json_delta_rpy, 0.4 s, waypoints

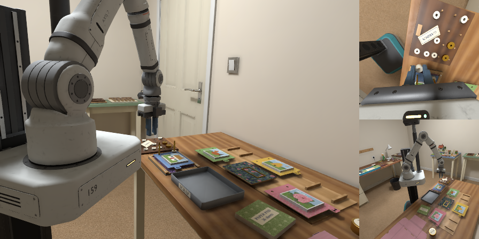R 74 444 97, 0 1 -100, 43 90 1, 18. Base. Camera 477 -403 363, -31 93 -22, 94 32 4

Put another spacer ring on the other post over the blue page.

{"arm": {"position": {"x": 62.9, "y": -48.1, "z": -0.3}, "rotation": {"roll": -0.3, "pitch": 0.0, "yaw": -16.5}, "grip": 0.11}}
